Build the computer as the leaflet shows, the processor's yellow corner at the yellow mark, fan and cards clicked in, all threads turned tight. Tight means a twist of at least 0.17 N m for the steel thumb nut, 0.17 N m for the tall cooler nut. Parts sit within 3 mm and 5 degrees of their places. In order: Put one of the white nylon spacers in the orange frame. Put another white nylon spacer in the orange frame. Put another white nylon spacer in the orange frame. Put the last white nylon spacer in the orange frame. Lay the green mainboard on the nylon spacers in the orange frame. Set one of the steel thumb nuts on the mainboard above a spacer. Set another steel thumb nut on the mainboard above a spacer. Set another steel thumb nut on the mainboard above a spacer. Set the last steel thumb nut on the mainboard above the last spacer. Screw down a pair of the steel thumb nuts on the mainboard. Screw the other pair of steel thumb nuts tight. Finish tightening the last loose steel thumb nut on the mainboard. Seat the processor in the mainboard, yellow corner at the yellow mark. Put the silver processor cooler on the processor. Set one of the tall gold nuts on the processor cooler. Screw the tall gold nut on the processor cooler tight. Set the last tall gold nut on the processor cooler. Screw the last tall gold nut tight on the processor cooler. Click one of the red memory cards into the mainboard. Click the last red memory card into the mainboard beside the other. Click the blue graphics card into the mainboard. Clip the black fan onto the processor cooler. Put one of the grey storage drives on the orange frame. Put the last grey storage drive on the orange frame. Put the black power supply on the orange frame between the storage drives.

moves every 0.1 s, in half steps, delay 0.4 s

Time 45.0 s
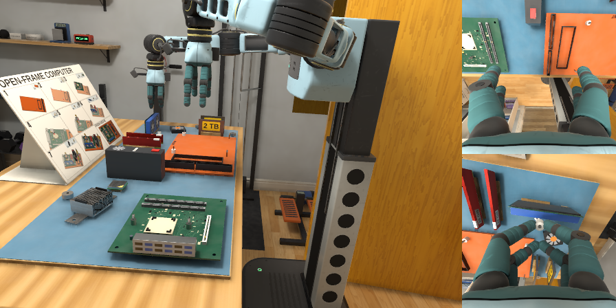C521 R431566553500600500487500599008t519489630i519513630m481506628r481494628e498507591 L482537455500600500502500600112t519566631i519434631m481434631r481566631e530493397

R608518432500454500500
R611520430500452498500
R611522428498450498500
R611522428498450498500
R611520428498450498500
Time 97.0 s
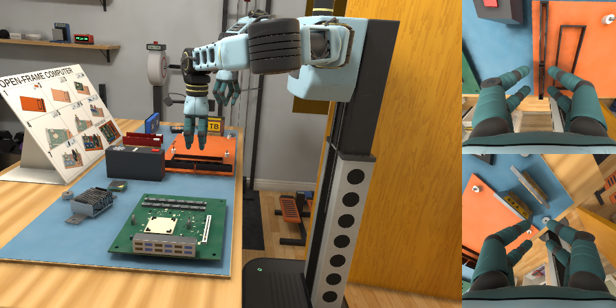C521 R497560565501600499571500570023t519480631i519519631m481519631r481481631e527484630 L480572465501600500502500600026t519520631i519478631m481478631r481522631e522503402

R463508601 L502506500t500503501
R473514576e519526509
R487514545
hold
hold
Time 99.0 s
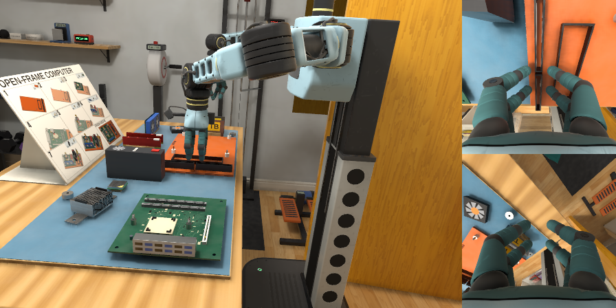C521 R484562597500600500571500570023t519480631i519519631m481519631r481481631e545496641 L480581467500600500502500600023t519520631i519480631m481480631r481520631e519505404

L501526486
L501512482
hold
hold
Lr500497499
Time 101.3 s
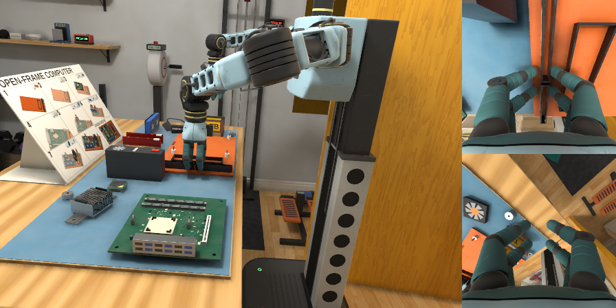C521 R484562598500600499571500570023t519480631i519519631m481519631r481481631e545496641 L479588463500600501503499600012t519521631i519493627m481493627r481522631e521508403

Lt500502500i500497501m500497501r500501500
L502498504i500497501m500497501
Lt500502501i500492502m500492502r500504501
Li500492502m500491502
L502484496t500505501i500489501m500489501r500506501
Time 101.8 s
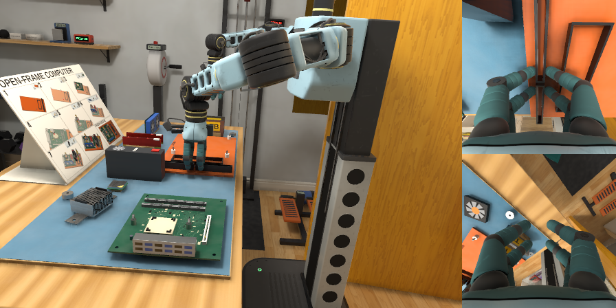C521 R483562597500600500571500570023t519480631i519519631m481519631r481481631e545496641 L479589465500600500502500600013t519517630i519488629m481488629r481516630e519508405

L501460490i500494501m500494501
L502444464i500497500
L501444426
L501456394m500501499
L501470374
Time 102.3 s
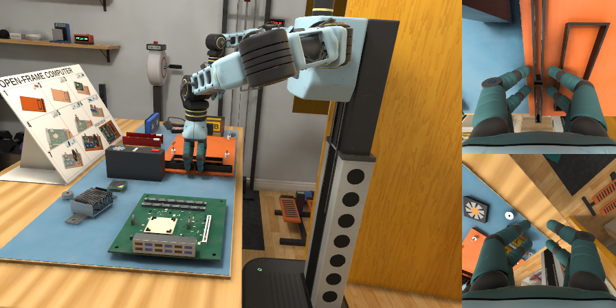C521 R483562597500600500571500570023t519480631i519519631m481519631r481481631e545496641 L479588465500600500502500600025t519520631i519479631m481478631r481520630e519508405

L501484366m500501500
L500492362
L500498362
L501498364
L501500364
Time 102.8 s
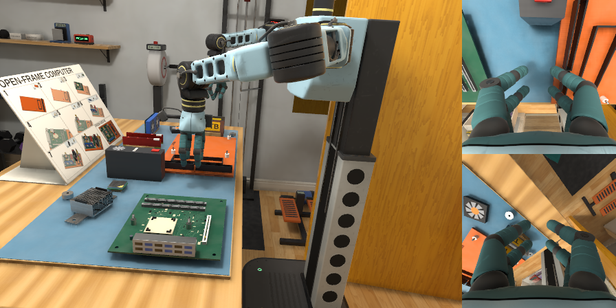C521 R484562597500600500571500570023t519480631i519519631m481519631r481481631e546496641 L479578451500600500502500600032t519524631i519476631m481476631r481523631e531505397

L500500362
L500500362498498502500
L501498364
L501498364
L501498364
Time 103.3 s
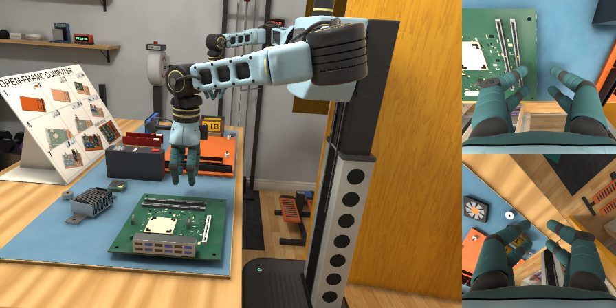C521 R484562597500600500571500570023t519480631i519519631m481519631r481481631e545496641 L479578419500600501503499600032t519524631i519476631m481476631r481524631e546504391

L501498364498500500500
L501498368
L500502382
L500510408
L502514440
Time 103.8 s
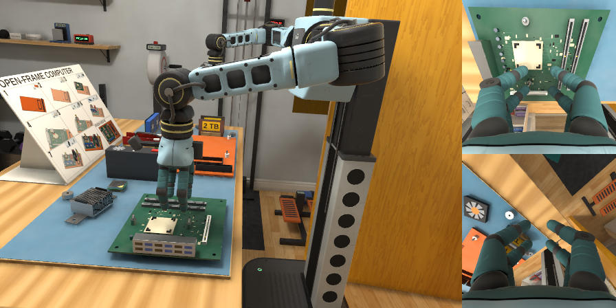C521 R484562597500600500571500570023t519480631i519519631m481519631r481481631e545496641 L479577393500600501502499600032t519524631i519476631m481476631r481524631e553503389

L502510470
hold
hold
hold
hold
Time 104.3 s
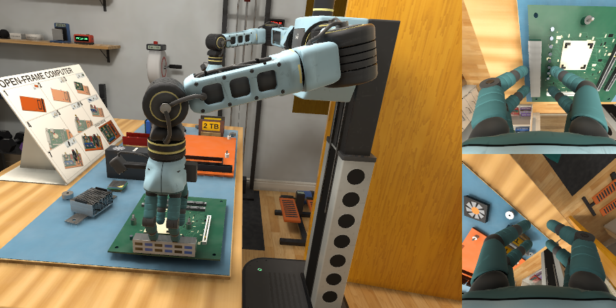C521 R483562597500600500571500570023t519480631i519519631m481519631r481481631e545496641 L479579370500600501502499600032t519524631i519476631m481476631r481524631e550504390

hold
hold
L500498504
hold
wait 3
L500518498
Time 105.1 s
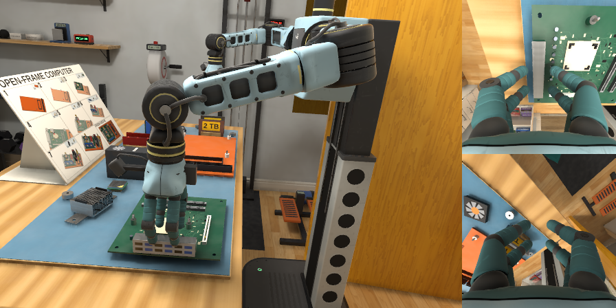C521 R484562597500600500571500570023t519480631i519519631m481519631r481481631e545496641 L479580369500600500502500600032t519524631i519476631m481476631r481524631e550504390

L500536498t500495500i500506500m500506500r500496500
L500536498
L500524500t500495500m500506500r500496500
Lt500495500i500506500m500506500r500496500
Lt500495500i500506500m500506500r500496500
Lt500495500i500506500m500501500r500496500
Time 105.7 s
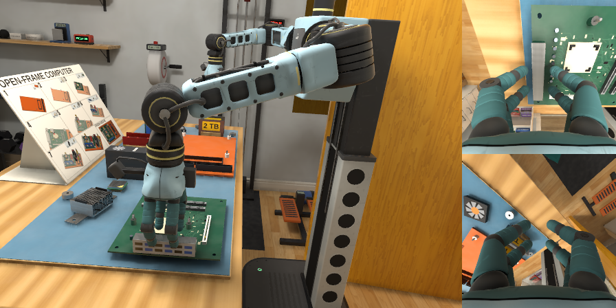C521 R484562597500600500571500570023t519480631i519519631m481519631r481481631e545496641 L478582369500600500502500600030t519523631i519477631m481477631r481523631e549505390

Lt500501500i500500499r500496500
Lt500501500i500500499r500498500
Lt500486494i500522490m500523490r500482492
L502488500t500473486i500539477m500539476r500465479
L502466502t500467479i500547463m500548462r500456465
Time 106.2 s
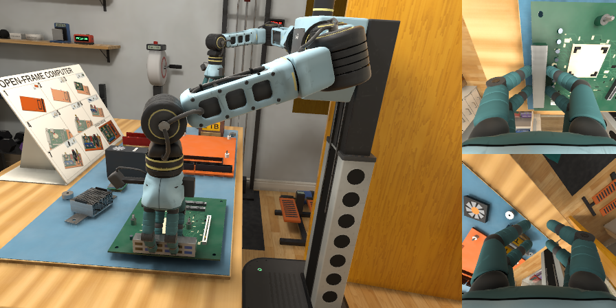C521 R484562597500600500571500570023t519480631i519519631m481519631r481481631e545496641 L478585369500600500502500600017t519516632i519483632m481483632r481517631e548505390

L502440502
L502420502i500545464r500456465
L502414502m500544464r500456464
L502420502
L502440504
L502464504
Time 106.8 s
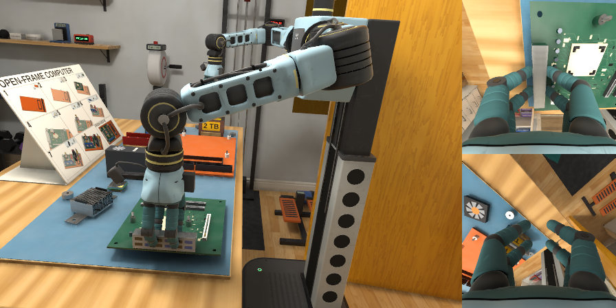C521 R483562597500600500571500570023t519480631i519519631m481519631r481481631e545496641 L478582369500600500502500600013t519515630i519486630m481486631r481515631e549505390

L502482502
hold
L502494502
hold
hold
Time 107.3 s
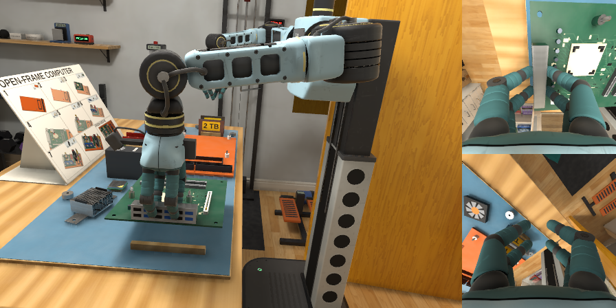C521 R484562597500600500571500570023t519480631i519519631m481519631r481481631e545496641 L478569369500600499502501600013t519515630i519486630m481486631r481515631e552503390

hold
hold
L504494504
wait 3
B500499500
B500491500
B501480500
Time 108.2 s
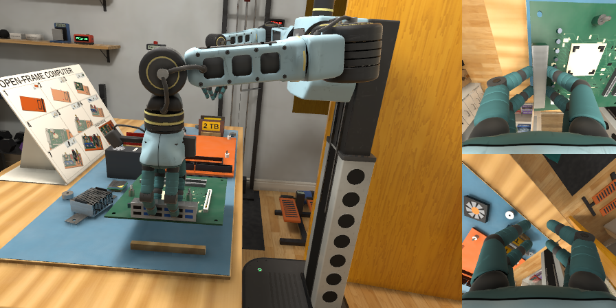C521 R483562597500600500571500570023t519480631i519519631m481519631r481481631e545496641 L478567369500600499502501600013t519515630i519486630m481486631r481515631e552503390

B502474500
B501480500
hold
L503504492504500500500
hold
hold
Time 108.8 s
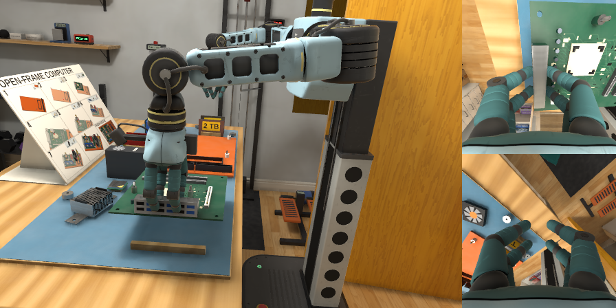C521 R483562603500600500571500570023t519480631i519519631m481519631r481481631e545496648 L478568375500600499502501600013t519515630i519486630m481486631r481515631e552502396

hold
hold
hold
hold
hold
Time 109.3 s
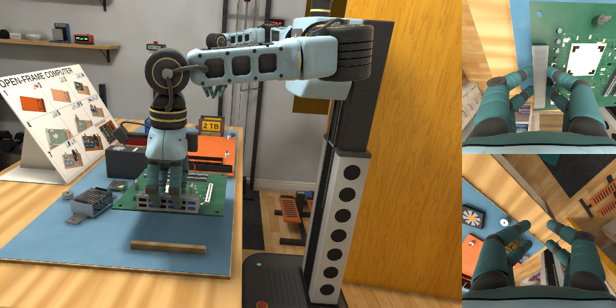C521 R483561605500600500571500570023t519480631i519519631m481519631r481481631e545496650 L478568377500600500502500600013t519515630i519486630m481486631r481515631e551503398

hold
hold
hold
L504494532502516500500
L504498562504534500500
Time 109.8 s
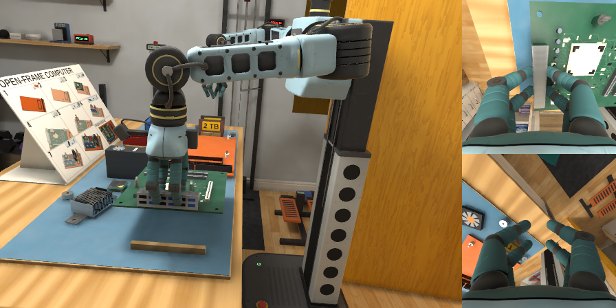C521 R483562606500600500571500570023t519480631i519519631m481519631r481481631e545496650 L478568378500600499502501600013t519515630i519486630m481486631r481515631e551503399

L505500596504554500500
L504500620506566500500
L505500634506572500500
L508500638506576500500
L508502640506578498500
